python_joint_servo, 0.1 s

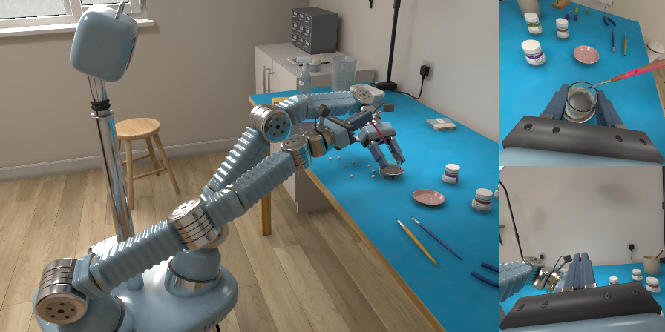R joints -57 82 68 34 18 -13 89, 313 583 210, 25 93 27, 96 -27 3, 2. L joints 74 16 -2 61 51 89 83, 344 687 48, 78 -25 -57, -30 -95 0, 51. Torso joints 237. Camera 961 -365 634, -69 57 -45, 65 76 -3
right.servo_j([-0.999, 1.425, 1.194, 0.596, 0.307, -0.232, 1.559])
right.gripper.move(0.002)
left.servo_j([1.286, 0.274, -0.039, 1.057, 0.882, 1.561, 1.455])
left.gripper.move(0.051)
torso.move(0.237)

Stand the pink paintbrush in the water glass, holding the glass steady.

right.gripper.move(0.000)
left.servo_j([1.285, 0.275, -0.039, 1.055, 0.882, 1.561, 1.457])
left.gripper.move(0.042)
